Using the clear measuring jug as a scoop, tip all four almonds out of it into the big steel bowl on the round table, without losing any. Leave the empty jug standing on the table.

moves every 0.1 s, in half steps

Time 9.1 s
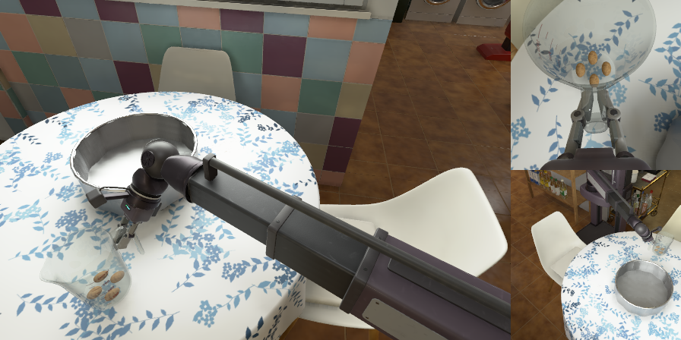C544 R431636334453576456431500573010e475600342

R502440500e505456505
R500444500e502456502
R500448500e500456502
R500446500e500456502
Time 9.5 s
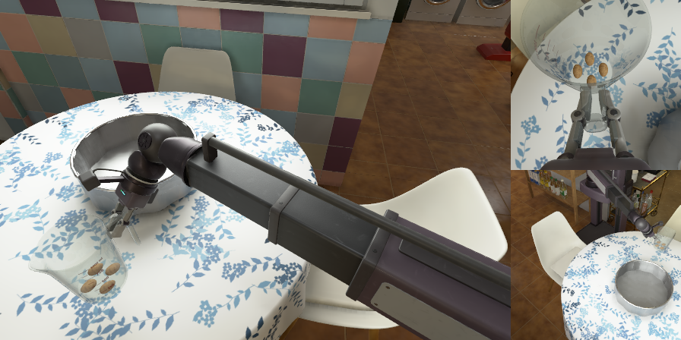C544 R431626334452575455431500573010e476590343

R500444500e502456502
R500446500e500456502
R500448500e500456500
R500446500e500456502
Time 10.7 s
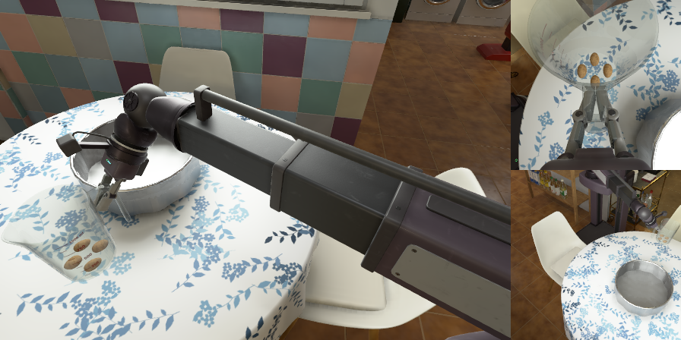C544 R431607334453576456431500573006e475570342

R501498524
R499498548
R497496576497500504500
R496492594497500506500
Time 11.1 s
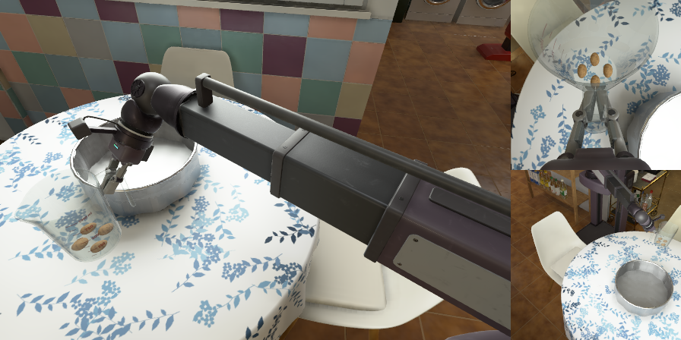C544 R430607347452575455431500573006e475570351

R499492605497500508500
R499490605497500508500
R497490605497500508500
R497492605497500506500
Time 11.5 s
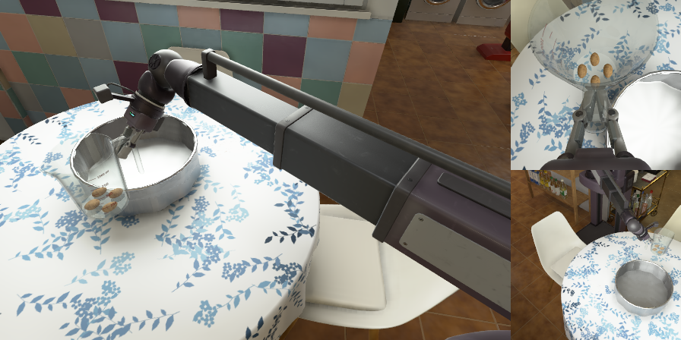C544 R430605370448572453431498573005e475570373

R497496605
R497498605500502502500
R497498603
R497498603500500502500
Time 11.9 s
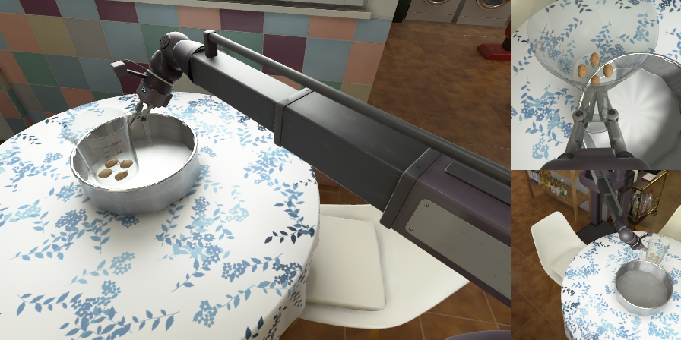C544 R430605392448571453432498573005e474570395

R497498605
R497498605
R497500605
R495502602502500498500
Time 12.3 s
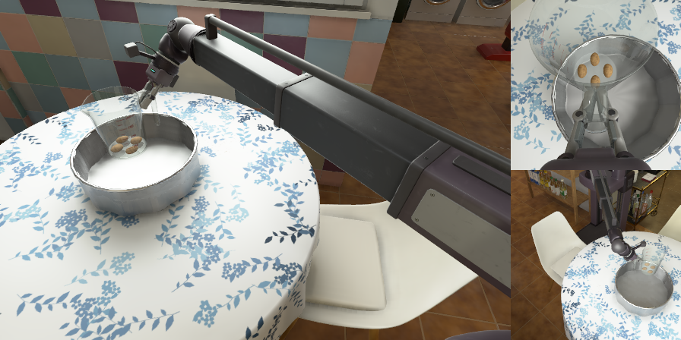C544 R429605416448571453431498573005e472570417

R494512596507500491500
R492522586514500486500
R490530555521500481500
R491532521524500477500
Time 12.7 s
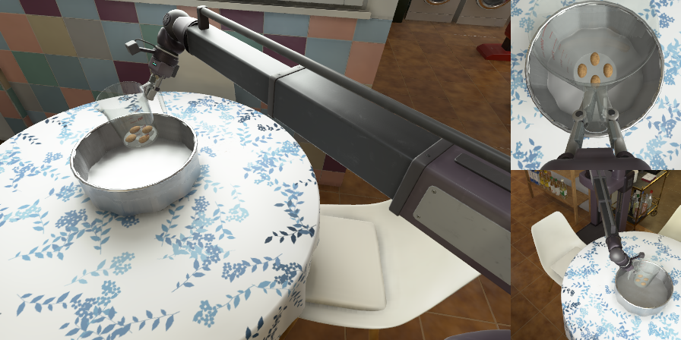C544 R427610431457582462431497572005e466570431

R490530497524500475500
R490528488524500473500
R488524488524502473500
R486520486526500475500
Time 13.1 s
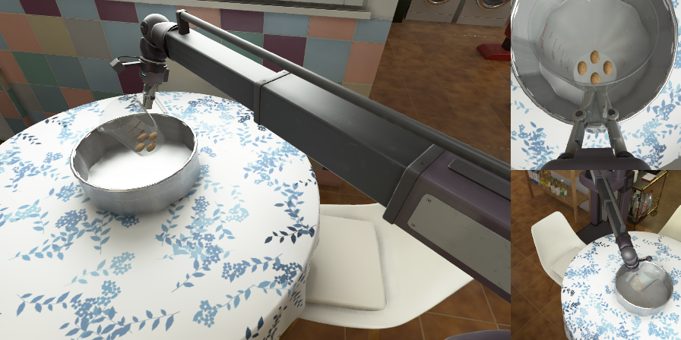C544 R425616429475595479431498572005e456570422

R486516484524500475500
R484512484524500475500
R484510486524500475500
R484504484524500475500
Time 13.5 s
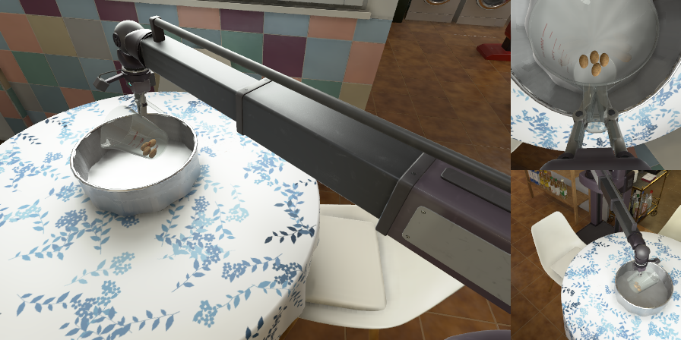C544 R421619426495600497430498572005e445570411

R486500486524500475500
R488496488524500473500
R491494491524500473500
R493490493524500475500
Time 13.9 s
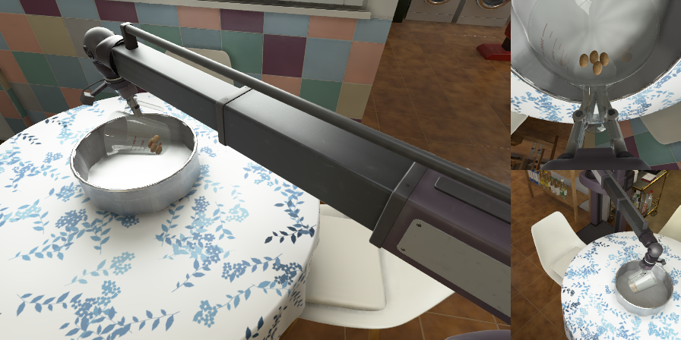C544 R419618423515598516430499571005e433570401

R498484498524500475500
R500480500524500475500
R502476500524500475500
R502472500526500473500
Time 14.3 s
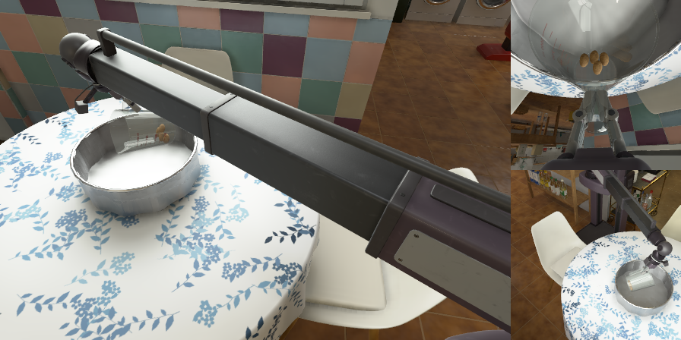C544 R419613423533588533430499571005e425570393

R504468503526500473500
R503464505524500475500
R502462502524500475500
R500458500524500473500
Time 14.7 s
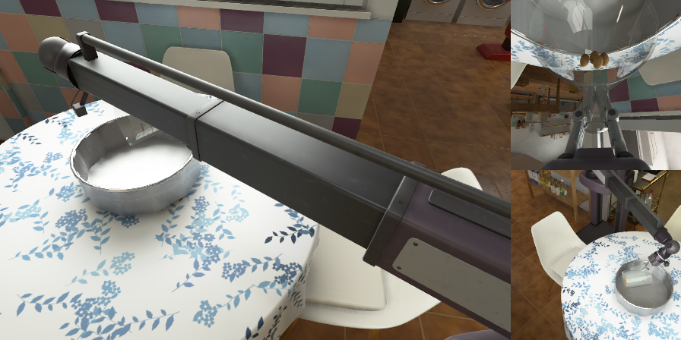C544 R419605424549573548430500571006e418569387

R498456498524500473500
R495454495524498473500
R495456493524500477500
R493460493521500479500
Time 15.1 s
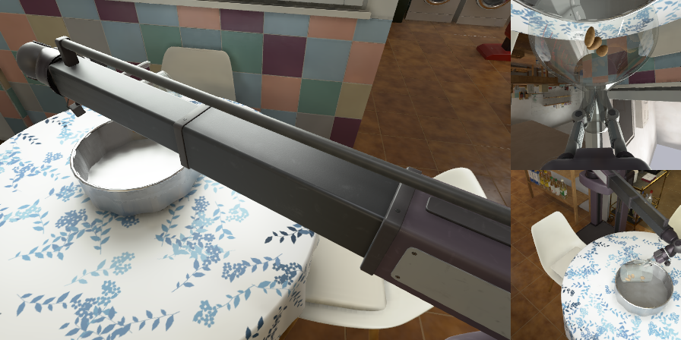C544 R418596423560553559430500571006e412569381

R493464493517500482500
R493468493514500484500
R495468495514500486500
R495472495512500488500
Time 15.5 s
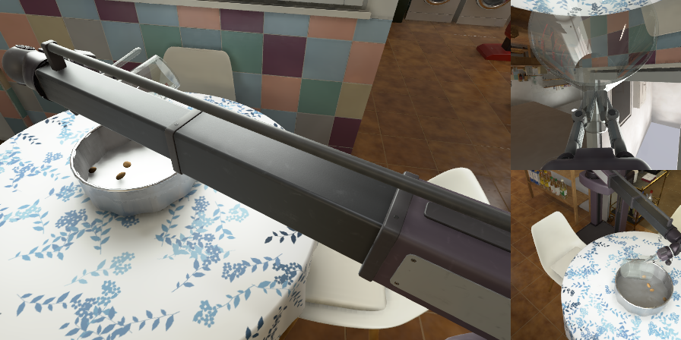C544 R417589421566539564430501571006e407570378

R495476495510500489500
R497478495509500491500
R496480497507500493500
R496484497507500493500
